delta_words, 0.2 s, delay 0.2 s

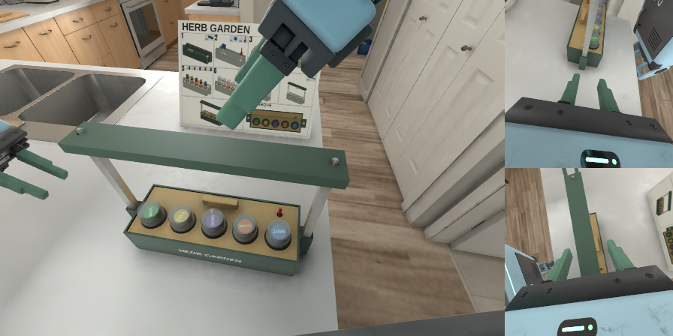R -12 110 208, -58 81 12, 17 -2 99, 66. L -353 291 237, 80 58 -14, -17 0 -98, 34. Base. Head -6 47. Camera 1342, 0 73 68, 100 0 0

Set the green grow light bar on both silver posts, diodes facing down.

R right 74 up 44 away 7 tipaway 0 L left 6 up 1 tipaway 0 B500500500
